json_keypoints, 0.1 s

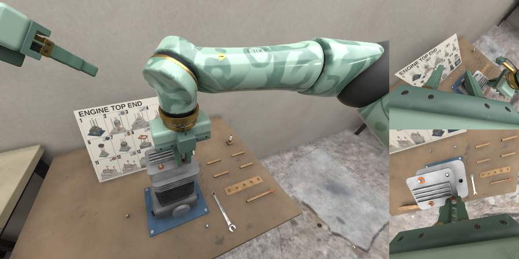R 398 28 279, 2 0 -100, 35 -94 1, 13. L 493 234 466, 58 -39 -71, -56 -83 0, 51. Base. Head 0 41. Camera 181 0 566, 75 0 -66, 0 -100 0
{"right": {"points": [396.0, 27.8, 399.3, 392.4, 43.2, 279.2, 403.9, 12.6, 279.4]}, "left": {"points": [423.0, 280.9, 551.0, 473.3, 204.4, 465.7, 512.7, 262.9, 465.7]}, "base": [0.0, 0.0, 0.000], "head": [0.001, 0.722]}

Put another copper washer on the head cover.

{"right": {"points": [396.6, 27.1, 399.8, 391.2, 47.0, 279.7, 406.2, 7.1, 279.9]}, "left": {"points": [423.1, 280.8, 551.0, 473.3, 204.3, 465.7, 512.8, 262.8, 465.7]}, "base": [-0.2, 0.0, 0.000]}
